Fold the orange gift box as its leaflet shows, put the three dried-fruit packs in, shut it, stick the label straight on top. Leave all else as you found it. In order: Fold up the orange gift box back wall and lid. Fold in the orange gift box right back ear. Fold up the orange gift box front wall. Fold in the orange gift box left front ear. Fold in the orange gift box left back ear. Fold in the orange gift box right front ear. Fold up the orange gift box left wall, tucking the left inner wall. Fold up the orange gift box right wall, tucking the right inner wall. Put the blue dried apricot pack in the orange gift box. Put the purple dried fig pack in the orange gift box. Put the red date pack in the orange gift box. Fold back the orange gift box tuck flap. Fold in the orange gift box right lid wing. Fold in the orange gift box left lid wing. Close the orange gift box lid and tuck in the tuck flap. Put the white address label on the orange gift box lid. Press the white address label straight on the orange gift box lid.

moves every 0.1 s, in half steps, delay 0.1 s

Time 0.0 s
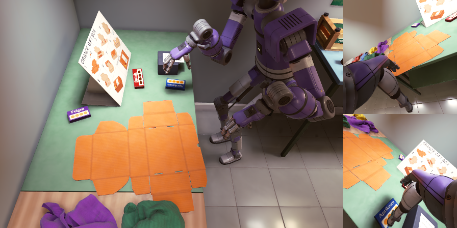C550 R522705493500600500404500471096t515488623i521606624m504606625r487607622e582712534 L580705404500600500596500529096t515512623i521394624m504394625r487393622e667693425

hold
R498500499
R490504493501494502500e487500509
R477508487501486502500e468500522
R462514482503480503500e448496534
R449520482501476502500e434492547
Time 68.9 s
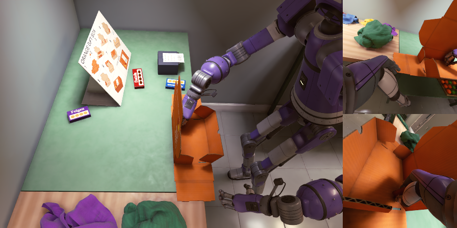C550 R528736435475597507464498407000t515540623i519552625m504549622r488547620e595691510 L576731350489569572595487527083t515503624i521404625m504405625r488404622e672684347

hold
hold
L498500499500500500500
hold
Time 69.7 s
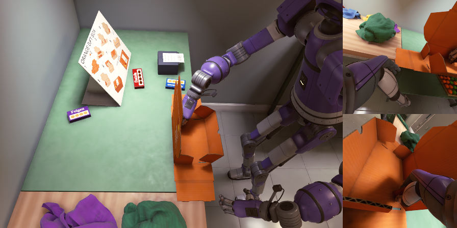C550 R528737435475597507464498407000t515540623i519552625m504549622r488547620e595691510 L576740349489568572595486527083t515503624i521404625m504405625r488404622e671687349

L453534496
L446504498
L455470503
L474438511
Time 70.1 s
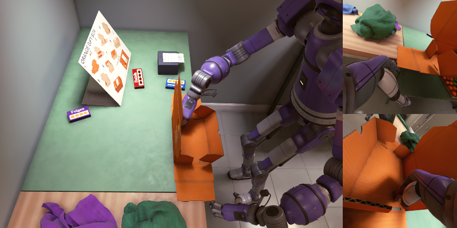C550 R528737435475597507464498407000t515540623i519552625m504549622r488547620e595691510 L567745349489568573595486527083t515503624i521404625m504405625r488404622e660690351

L490424520497500503500t500505500i500494500m500494500r500494500
L496428528495502511500t500510499i501489498m500489500r500492500
L498438533490506518500i501489498r500492500
L501450538488510526500i501492497r500495500
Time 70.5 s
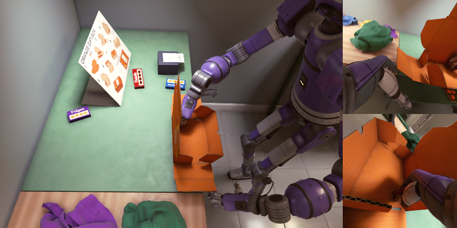C550 R528736435475597507464498407000t515540623i519552625m504549622r488547620e595691510 L566728354485571569596494526096t515511623i520395624m504395625r487396622e666687348

L500460542484508531500i501494498
L499470544484504531500i501498499
L498480548483496528500i501501500
L494492553482484526500i501504501
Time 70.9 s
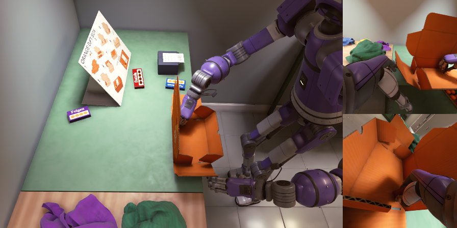C550 R528736435475597507464498407000t515540623i519552625m504549622r488547620e595691510 L566721362471574561595518524096t515512623i521389622m504394625r487394622e674690355

L493500558482476524500i501506502
L492504562483474522500i501509503e531542597
L487508563485474516500i501511504e516550626
L485510564486470506500i501513504e498552652
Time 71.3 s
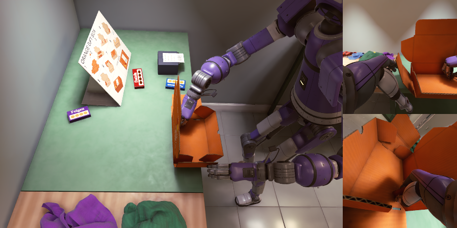C550 R528736435475597507464498407000t515540623i519552625m504549622r488547620e595691510 L564720372451574546586536535096t515512623i521392623m504394625r487394622e681696368

L485508550490472499500i500513504e494532609
L488508532i503514504e502502513
Li504514504e507486448
Li504511503e506480426
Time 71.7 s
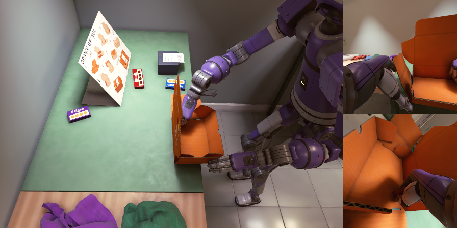C550 R528736435475596508464498407000t514539623i519552625m504549622r488547620e595690510 L563720377441574533578540548096t515512623i517399625m504394625r487394622e683701383

Li505510503e501478429
Le496478432
Li506509502e491476433
Lt500495501i507508503m500501500r500501500e487478440
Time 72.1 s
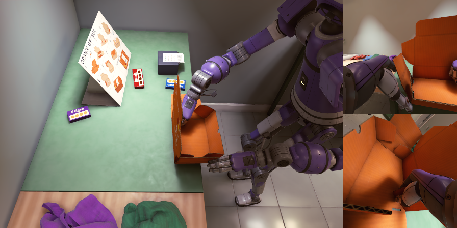C550 R528737436475596508464498407000t514539623i519552625m504549622r489547620e595691510 L563720377441573534578540548096t515512623i516401625m504394625r487394622e684696370

L486514525494500494500t500488502i505508501m500507500r500506500e484496476
L481514534492494493500t500485501i504510500m500512500r500511500
L479512535492492491500t500493501i504510500m500512500r500511500
L477510528493496489500t500496500i504504500m500510500r500510500
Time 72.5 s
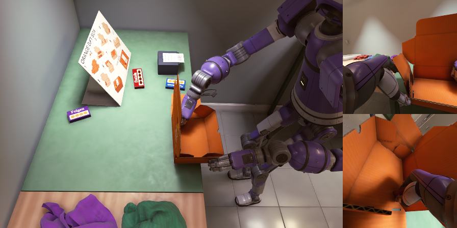C550 R528736436475596508464498407000t514539623i519552625m504549621r489547619e595691510 L562720379439574530575541552081t515500625i516404625m504402625r488402622e684696370

L477512522495498490500t500497500i505506501m500505500r500504500
L475512522495500490500t501499500i505505502m501500500r500503500
L475510522495500490500t501495500i505509502m501500500r500504500
L476510524495500490500t502492500i505511502m501501500
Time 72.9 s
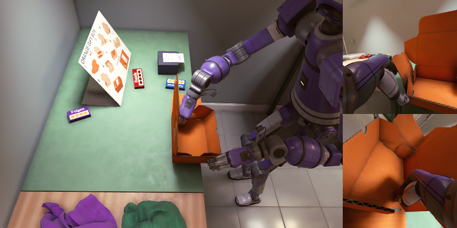C550 R527736436474596508464498407000t514539623i519552625m504548621r489547619e595691510 L560720379439575526573539556077t514496625i516403624m504407625r488409622e681699376

L476512524494500492500t502490500i505513502m500503500
L476512524492500491500t502492500i505514502m500505500r500502500
R514544502 L474512523493500489500m501505500r500505500
L473512525495500490500t501501500i506509502m501503500r500502500
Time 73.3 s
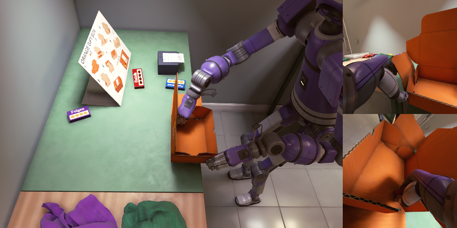C550 R527736436474596508464498407000t514539623i519552625m504548621r489546619e595691511 L557719379439576522570539561063t515487625i515406623m503411625r488413622e678702382

L475514526495500490500t500504500i506507502m501501500r500496500
L475514526495500490500t501505500i506506502m501500500e472508504
L477514527t501501500i506511502m501503500r500506500
Lt501504500i506507502m501500500r500500499
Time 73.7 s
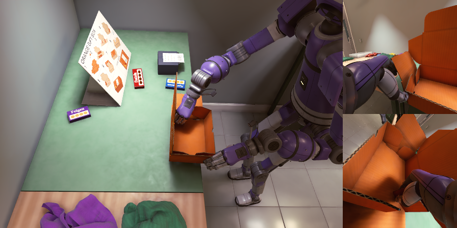C550 R527736437474596508464498407000t514539623i519552625m504548621r489546619e595690511 L555718379439577519567537564067t514490624i515405623m503411625r488412622e675704384

Lt501500500i506512502m501503500r500508500
hold
Lt500503500i506507502m501499500r500495500
R513542498498498485500 L488514519t500499500i506511503m501501500r500502500
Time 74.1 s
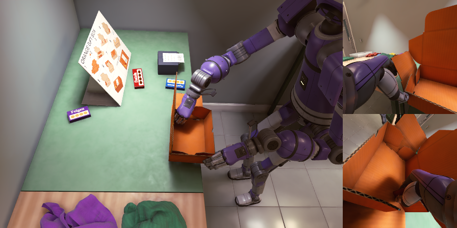C550 R527736437474596508464498407000t514539623i519552625m504548621r489546619e595690511 L555718379439577519567537564067t515491624i515406623m503412625r488418622e675704384

R511540499498498479500 L488514513t500503500i506506503m501498500r500494500
R509538499499498477500 L488512505r500496500
R509536499499500477500 L489510501r500495500
R508534500499500477500 L490508497r500497499
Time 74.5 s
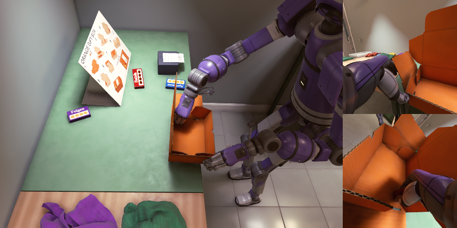C550 R527736437483598508464501407000t515539624i519552625m504548621r489546619e592689509 L555718378440577520568537563071t515494624i517405624m504411625r488411622e674703382

R506532500499498477500 L492508493t500501500i504506501
R506532500500498481500 L493508496495504494500r500499500
R508532500 L494506500
hold
